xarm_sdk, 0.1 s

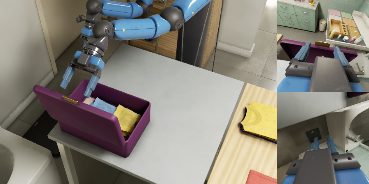R 436 -324 92, 37 0 -93, 93 0 37, 30. L 863 -37 370, 89 6 -46, 7 -100 1, 82. Base. Camera 1448 541 1225, -58 -34 -74, -50 87 0
right.set_servo_cartesian([436.2, -323.6, 92.2, 158.1, 0.0, 89.9])
right.set_gripper_position(267)
left.set_servo_cartesian([863.0, -36.7, 370.1, 179.2, -62.6, 4.5])
left.set_gripper_position(739)
base.move(0.0, 0.0, 0.0)

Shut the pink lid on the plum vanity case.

right.set_servo_cartesian([436.3, -323.6, 92.2, 158.1, 0.0, 89.9])
left.set_servo_cartesian([868.3, -36.2, 367.7, 179.2, -62.6, 4.5])
base.move(-0.2, 0.0, 0.0)
